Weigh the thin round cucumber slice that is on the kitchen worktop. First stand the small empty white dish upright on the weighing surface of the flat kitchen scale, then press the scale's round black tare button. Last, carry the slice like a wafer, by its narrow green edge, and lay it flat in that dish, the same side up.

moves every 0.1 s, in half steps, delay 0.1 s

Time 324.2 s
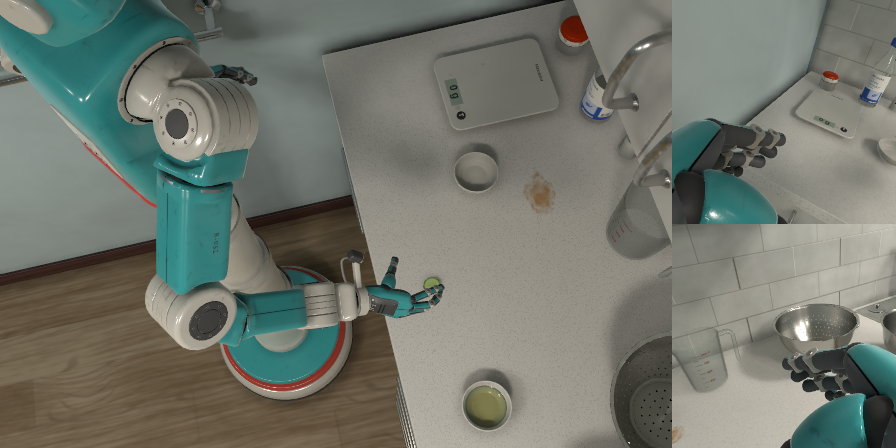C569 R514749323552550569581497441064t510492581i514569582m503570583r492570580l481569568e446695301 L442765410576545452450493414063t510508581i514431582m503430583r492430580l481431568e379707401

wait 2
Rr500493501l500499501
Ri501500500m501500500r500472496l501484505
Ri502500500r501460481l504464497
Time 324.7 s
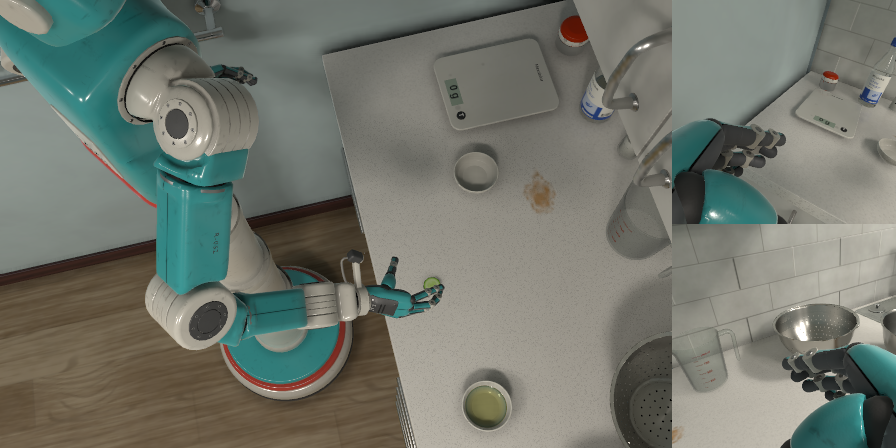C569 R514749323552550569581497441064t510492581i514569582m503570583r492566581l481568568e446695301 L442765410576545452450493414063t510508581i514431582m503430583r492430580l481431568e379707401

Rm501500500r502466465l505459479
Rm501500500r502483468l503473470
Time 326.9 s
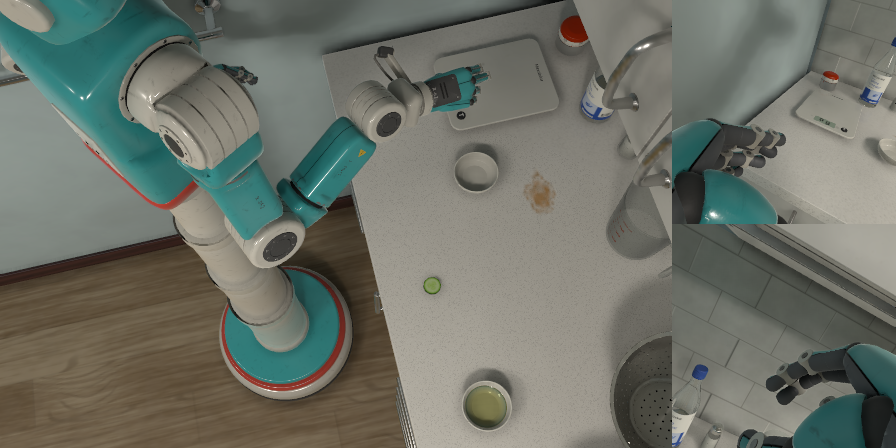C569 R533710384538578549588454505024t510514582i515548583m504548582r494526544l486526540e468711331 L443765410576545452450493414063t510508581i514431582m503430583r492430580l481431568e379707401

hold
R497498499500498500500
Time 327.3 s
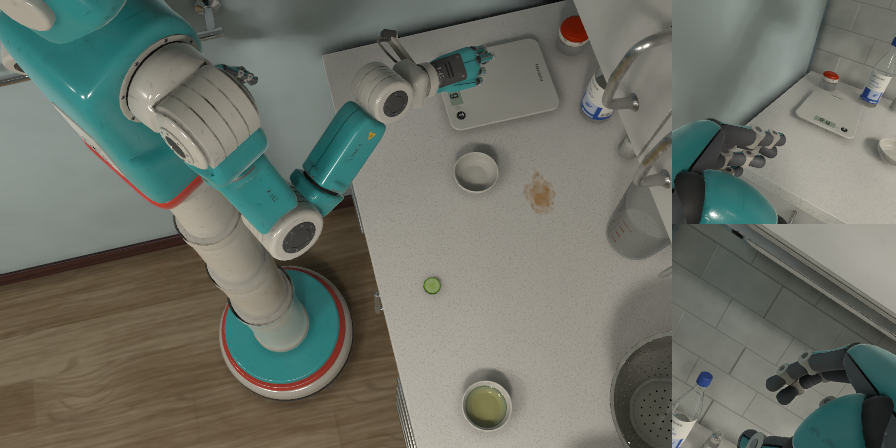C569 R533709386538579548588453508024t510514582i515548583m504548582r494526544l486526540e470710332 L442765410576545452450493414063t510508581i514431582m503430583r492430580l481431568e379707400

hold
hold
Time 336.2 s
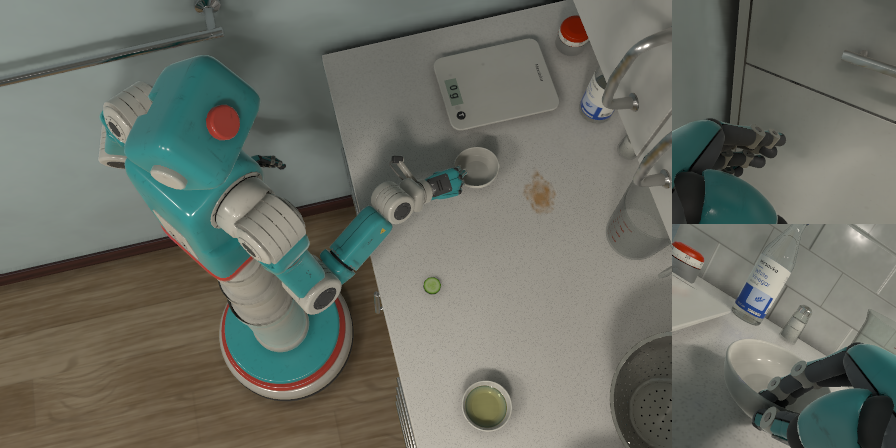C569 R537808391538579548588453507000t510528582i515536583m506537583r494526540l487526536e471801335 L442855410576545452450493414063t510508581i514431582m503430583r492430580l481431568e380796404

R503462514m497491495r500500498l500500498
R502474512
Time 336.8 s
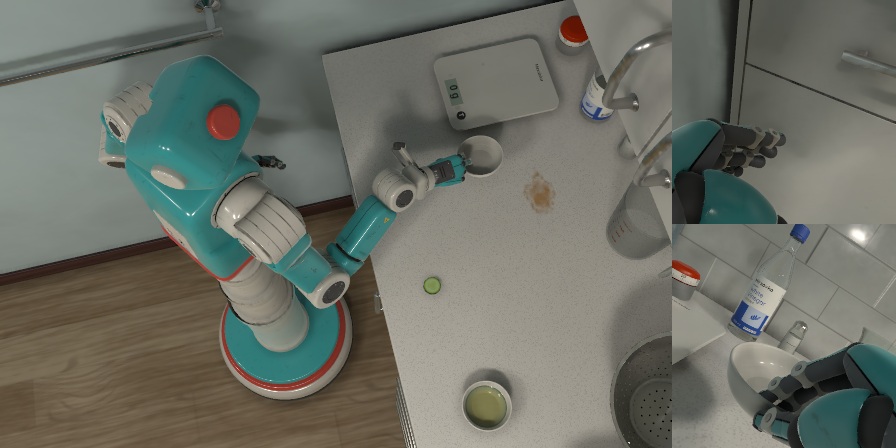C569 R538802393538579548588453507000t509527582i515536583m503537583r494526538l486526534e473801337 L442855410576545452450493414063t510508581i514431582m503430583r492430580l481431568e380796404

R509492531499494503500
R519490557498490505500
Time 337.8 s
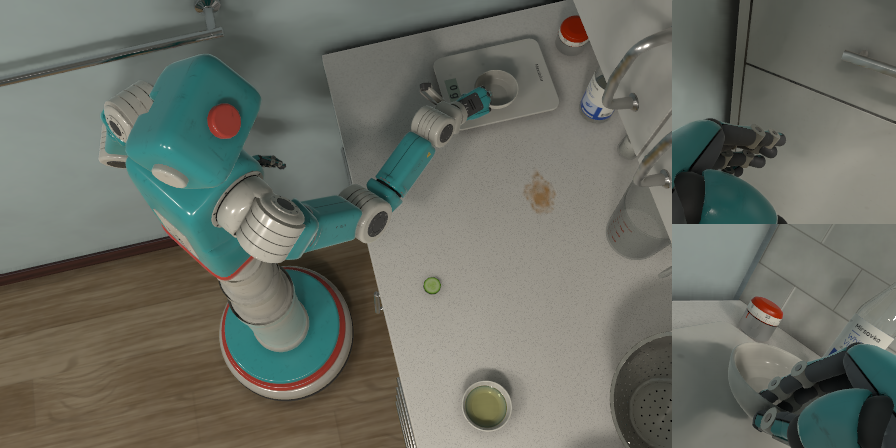C569 R549806428519583552588462528000t509527582i515537583m503537583r494526538l486526534e493787363 L442855410576545452450493414063t510508581i514431582m503430583r492430580l481431568e379796404

R497526499
R499514496
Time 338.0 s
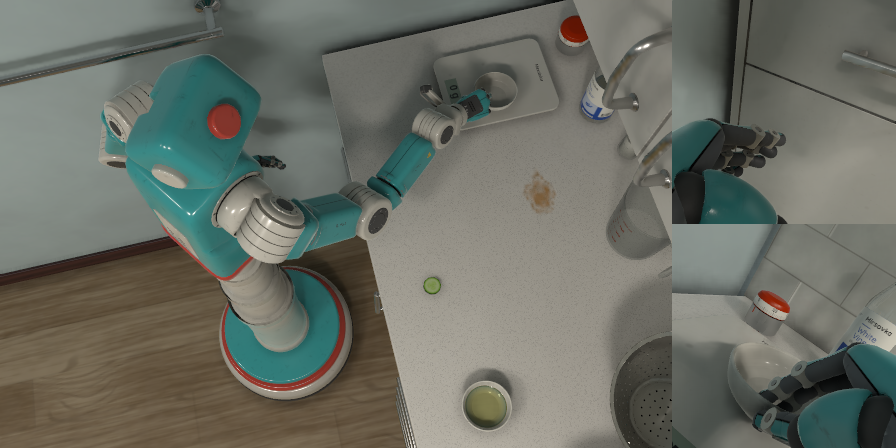C569 R549809429519583553588462528000t509527582i515536583m503536583r494526538l486526534e492786363 L442855410576545452450493414063t510508581i514431582m503430583r492430580l481431568e379796404

hold
hold
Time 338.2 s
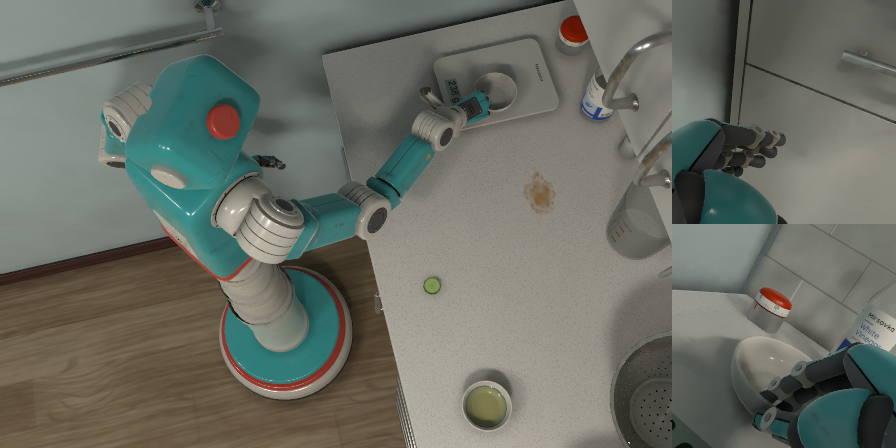C569 R549810429519583553588462528000t510527582i515536583m503537583r494526538l486526534e492786364 L442855410576545452450493414063t510508581i514431582m503430583r492430580l481431568e379796404

hold
R499500498t501510496i499495498m501496498
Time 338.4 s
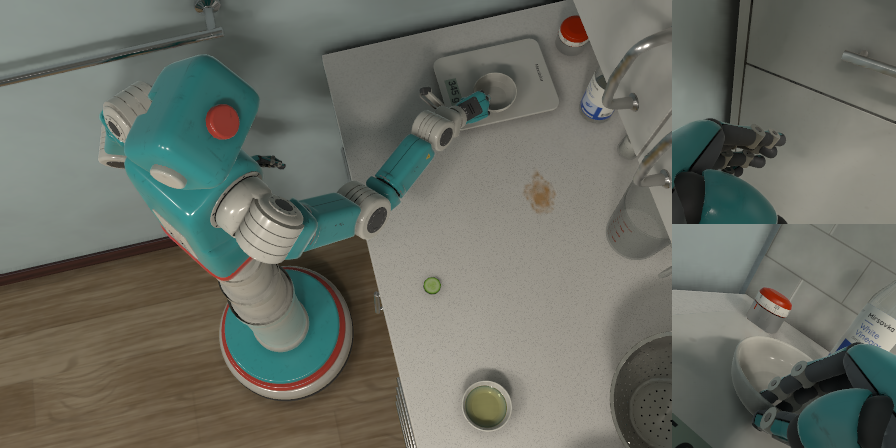C569 R549810429519583553588462528000t510527582i515536583m503536583r494526538l486526534e492786364 L442855410576545452450493414063t510508581i514431582m503430583r492430580l481431568e380796404

Rt499500500i500499500m500500501
Rt500498500i500502500m500502500
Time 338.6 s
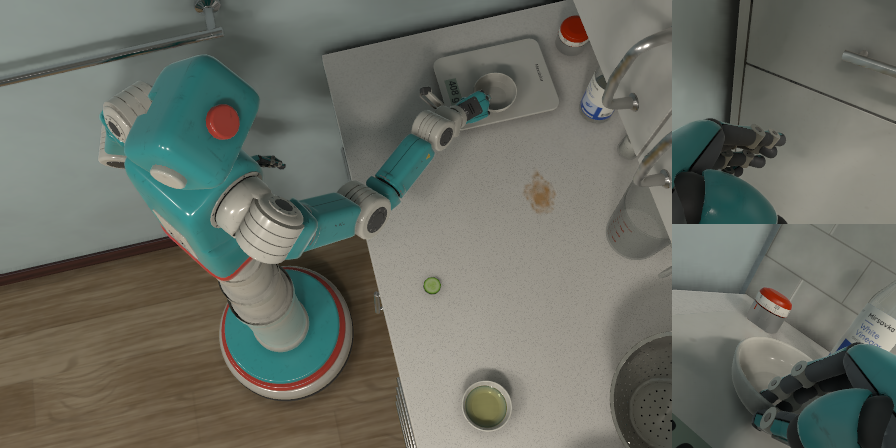C569 R549810429519583553588462528000t510527583i515537583m503537583r494526538l486526534e492786364 L442855410576545452450493414063t510508581i514431582m503430583r492430580l481431568e380796404

Rt500496500i500504500m499504500
R499498498t500489499i500511499m499511499r500500501l500500501
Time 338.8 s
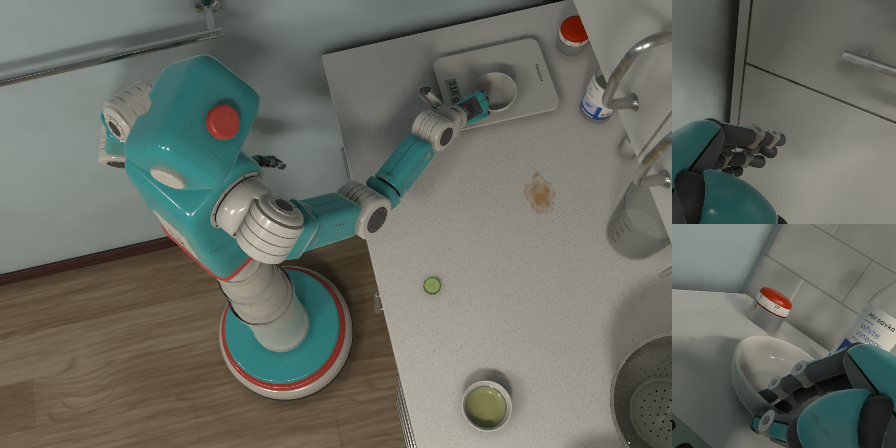C569 R549810429519583553588462528003t510525583i515538583m503538583r494526538l486526534e492786364 L442855410576545452450493414063t510508581i514431582m503430583r492430580l481431568e380796404

R499496496t500487499i500511499m500510500l500500502
R496484491t500490499i500506500m501505500r500500503l500500503
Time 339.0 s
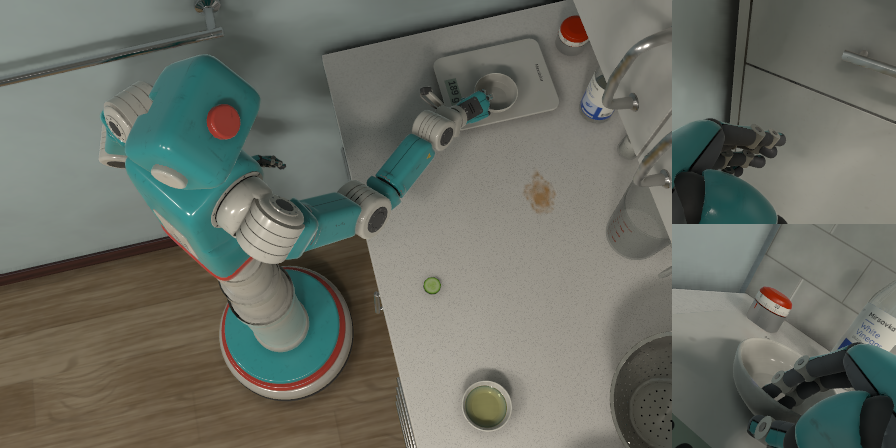C569 R549810429519583553588462528018t510518582i515546583m502546583r494526539l486526535e492786364 L442855410576545452450493414063t510508581i514431582m503430583r492430580l481431568e379796404

R495470487t500497500i500501500l500500503
R491456482m501499500
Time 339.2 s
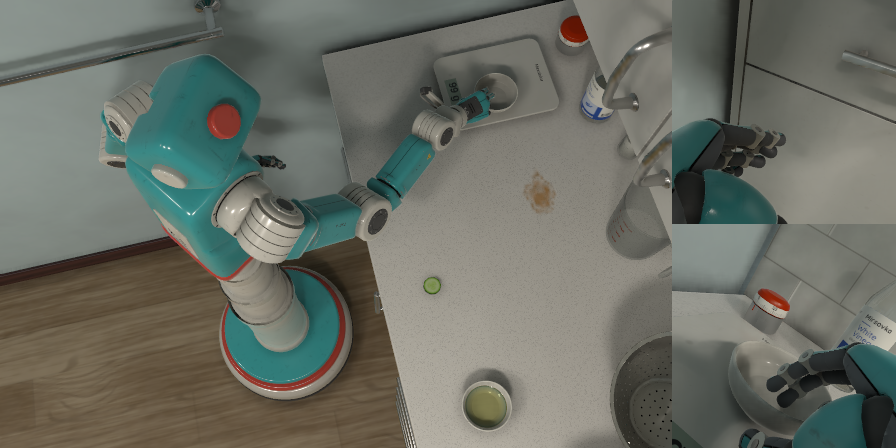C569 R549807427519583553588462528024t510514582i515548583m503547583r494526541l486526537e492787362 L442855410576545452450493414063t510508581i514431582m503430583r492430580l481431568e379796404

R488452479501500497500r500500501
R484470480498492490500t500501500r500500501l500500501
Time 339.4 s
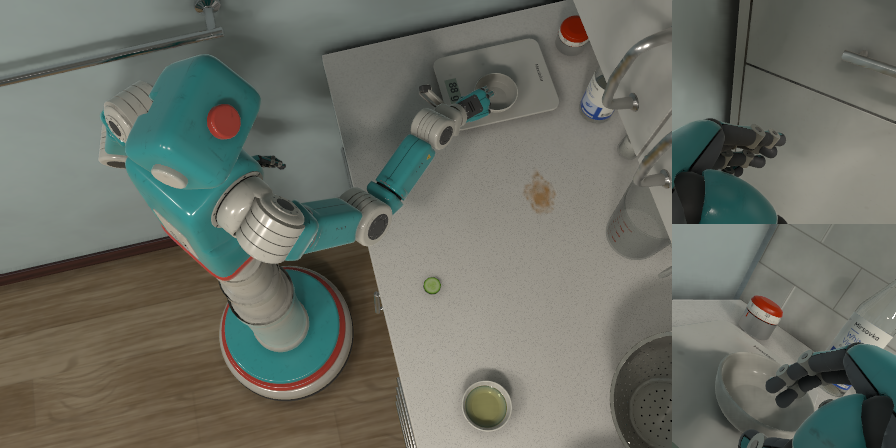C569 R548802426520583553588461528022t510515582i515547583m504546583r494526541l486526538e492788360 L442855410576545452450493414063t510508581i514431582m503430583r492430580l481431568e379796404

R479492484497484480500r500500501l500500501
R479506489495480474500r500500501l500500501
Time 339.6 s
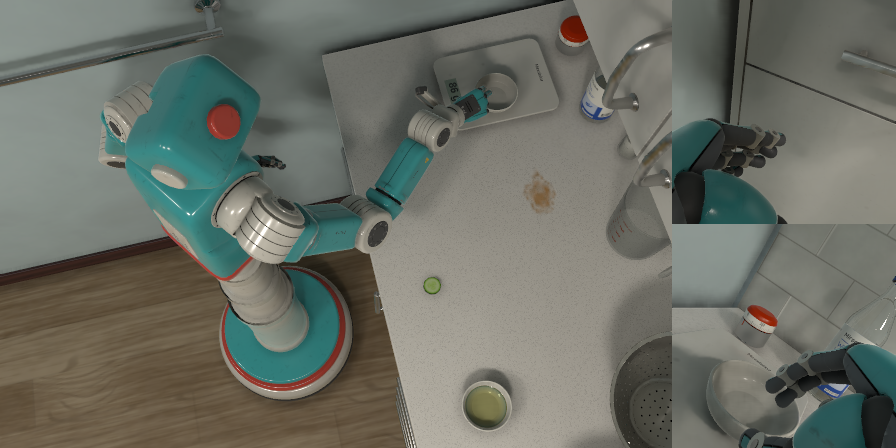C569 R546801424522582553583456534022t510515582i515547583m504546583r494526542l486526538e492790356 L442855410576545452450493414063t510508581i514431582m503430583r492430580l481431568e379796404

R479512491496478472500r500500501
R480514493496478472500r500500501
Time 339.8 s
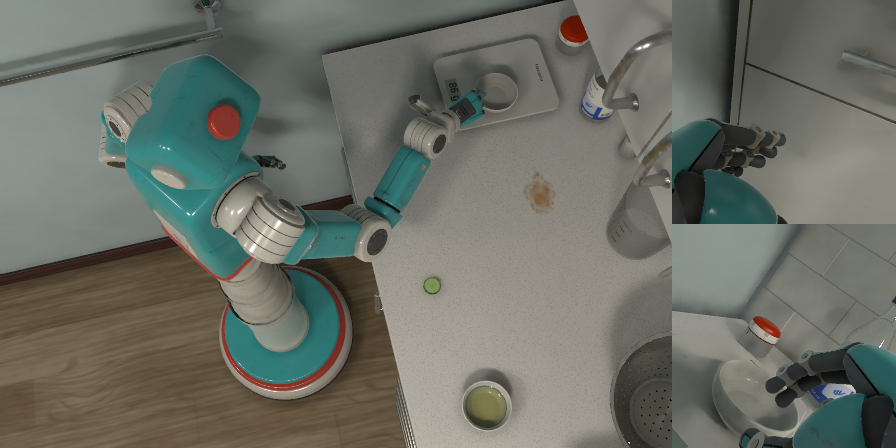C569 R544802423526580553575448541022t510515582i515547583m504546583r494526542l486526539e492791353 L442855410576545452450493414063t510508581i514431582m503430583r492430580l481431568e379796404

R483514494495478474500
R485510495497484480500
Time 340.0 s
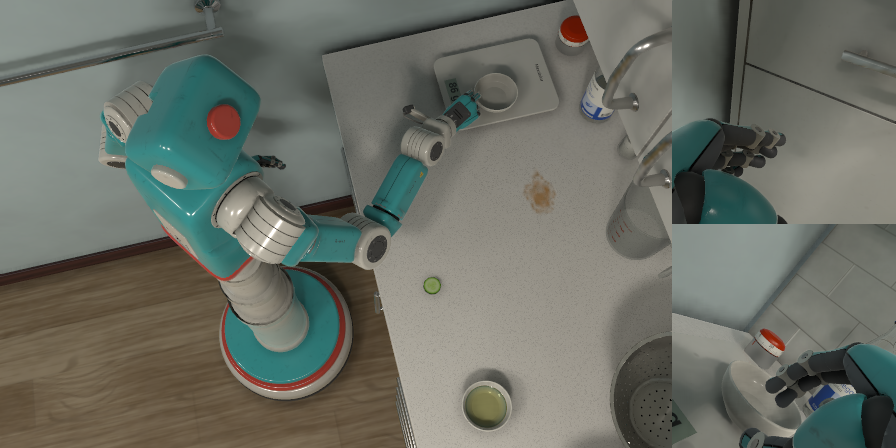C569 R543804423530579554566442548022t510515582i515547583m504546583r494526543l486526539e492791350 L442855410576545452450493414063t510508581i514431582m503430583r492430580l481431568e379796404

R490506495497490486500
R495502498
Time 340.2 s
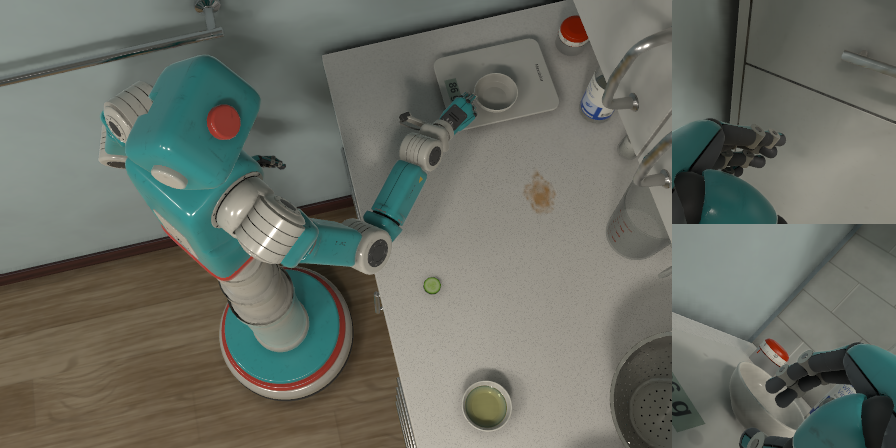C569 R542804422532578554561439551022t510515582i515547583m504546583r494526543l486526539e492792348 L442855410576545452450493414063t510508581i514431582m503430583r492430580l481431568e379796404

R497500499499498498500
hold
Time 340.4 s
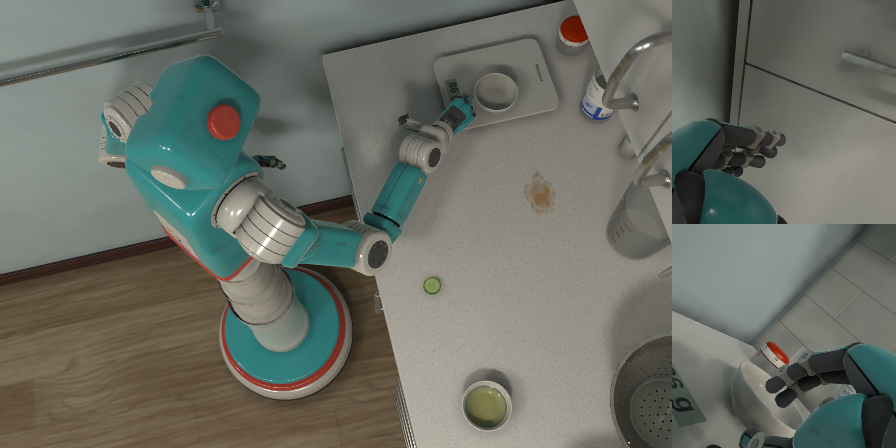C569 R542805423532578554560439552022t510515582i515547583m504546583r494526543l486526539e492791348 L442855410576545452450493414063t510508581i514431582m503430583r492430580l481431568e380796404

hold
Rt503501500i501502500m501501500
Rt519510498i502513500m501508502r500500505l500500501
Rt531524490i502533494m500528501r499506523l500500510
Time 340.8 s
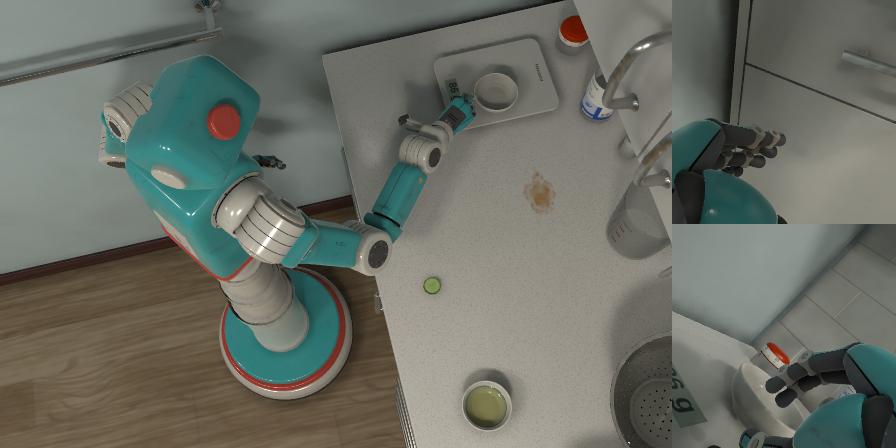C569 R542805423532578554560439552022t512516582i516548583m504547583r494526543l486526539e492791348 L442855410576545452450493414063t510508581i514431582m503430583r492430580l481431568e379796404

Rt531536479i501539487m499542494r496534536l495515527
Rt514541471i501533483m498542486r495563521l488543524
